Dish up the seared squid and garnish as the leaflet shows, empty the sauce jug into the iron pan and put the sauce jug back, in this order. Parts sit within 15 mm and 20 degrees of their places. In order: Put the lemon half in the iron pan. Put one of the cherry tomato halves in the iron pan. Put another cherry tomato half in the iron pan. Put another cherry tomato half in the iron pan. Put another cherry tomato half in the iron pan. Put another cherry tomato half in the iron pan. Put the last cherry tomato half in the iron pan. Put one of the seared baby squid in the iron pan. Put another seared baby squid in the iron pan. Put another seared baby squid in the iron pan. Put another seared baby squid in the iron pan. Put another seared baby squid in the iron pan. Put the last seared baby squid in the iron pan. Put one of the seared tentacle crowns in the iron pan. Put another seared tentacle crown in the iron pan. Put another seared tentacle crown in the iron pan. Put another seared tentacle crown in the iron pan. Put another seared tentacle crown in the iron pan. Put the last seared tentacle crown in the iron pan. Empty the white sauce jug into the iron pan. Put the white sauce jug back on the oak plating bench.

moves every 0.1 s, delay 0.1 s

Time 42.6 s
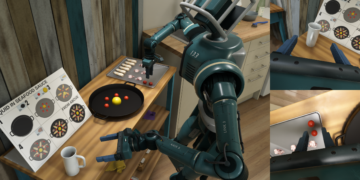C534 R524700584500600499450500413037e578626632 L462684418403526503503500600094e570651368

hold
hold
hold
R499512500
R499524500
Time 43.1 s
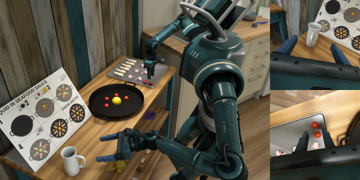C534 R524701584500600500451500413037e579627632 L462684418403526503503500600094e570651368

R500528501
R500525501
R500519500
R500512500
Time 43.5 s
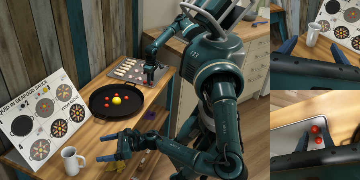C534 R524713584501600500451500413037e575629632 L462684418403526503503500600094e570651368

R500507500
hold
R500502500500501500500
R501502500500501500483
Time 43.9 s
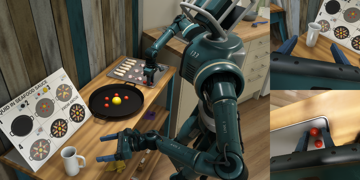C534 R524715584500600500450500413037e574629632 L462684418403526503503500600094e570651368

hold
hold
hold
hold
R500502500500500500494
